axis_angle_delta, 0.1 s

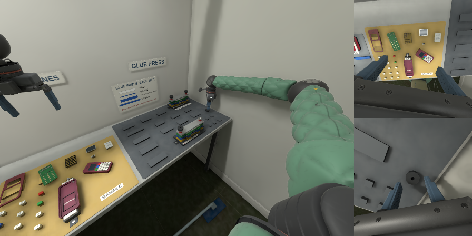R 844 -607 50, 0 0 -100, 85 -52 0, 51. L 677 298 322, 0 0 -100, 0 -100 0, 110. Base. Camera 143 -35 551, 75 -31 -59, -38 -92 0

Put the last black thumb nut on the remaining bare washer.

right position: -0.1 0.0 -0.5
left position: 0.0 0.0 0.0; rotation: -0.64 0.77 0.00 0.1
base: 0.0 0.0 0.0
